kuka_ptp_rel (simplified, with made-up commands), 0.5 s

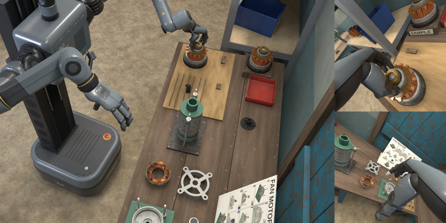R joints 40 102 -1 128 97 -85 48, 478 -289 1184, 0 0 -100, 100 0 0, 96, tips 17 -13 122, 29 106 123, 6 107 125, -18 107 121. L joints 86 96 -102 123 57 -79 117, 532 423 919, 0 0 -100, -43 -90 0, 48, tips 17 -14 124, 26 -78 125, 6 -79 125, -13 -40 66. Torso joints 589. Base. Camera 877 -877 2143, -20 56 -80, 91 41 5

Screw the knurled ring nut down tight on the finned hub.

R: PTP_REL {A1 -0.46, A2 0.19, A3 0.40, A4 0.09, A5 0.10, A6 0.18, A7 0.02}
L: PTP_REL {A1 1.22, A2 -14.89, A3 3.71, A4 -16.99, A5 23.16, A6 -21.13, A7 33.21}
L: GRIP(47.6)
